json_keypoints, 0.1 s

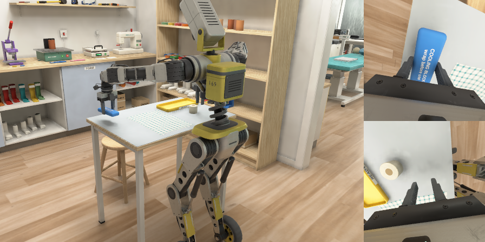R 299 -204 106, 0 0 -100, -100 2 0, 35. L 570 288 71, 0 0 -100, 12 -99 0, 54. Base. Camera -1000 1110 651, 70 -63 -34, -66 -75 3
{"right": {"points": [299.1, -203.9, 226.1, 326.2, -204.4, 106.0, 271.2, -203.4, 106.2]}, "left": {"points": [570.4, 288.0, 191.5, 574.6, 251.0, 71.5, 565.8, 324.9, 71.5]}, "base": [0.0, 0.0, 0.000]}

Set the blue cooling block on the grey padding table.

{"right": {"points": [298.8, -204.1, 226.2, 326.0, -204.5, 106.1, 271.0, -203.5, 106.3]}, "left": {"points": [553.4, 267.2, 202.5, 560.9, 235.8, 82.5, 545.5, 298.4, 82.5]}}
